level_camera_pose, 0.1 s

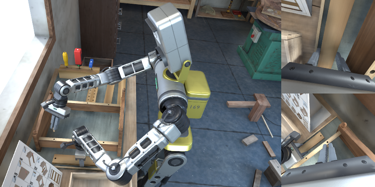R -321 993 807, -20 90 -38, -90 -2 43, 6. L -173 1137 724, 0 100 -1, 0 1 100, 49. Base. Camera 1166, 7 67 74, 99 -11 0
R420748452480590462410498543006 L457784431500600499500501600049 B500500500

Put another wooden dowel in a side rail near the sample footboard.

R419755447478590462413500550000 L457784431499600499500501600039
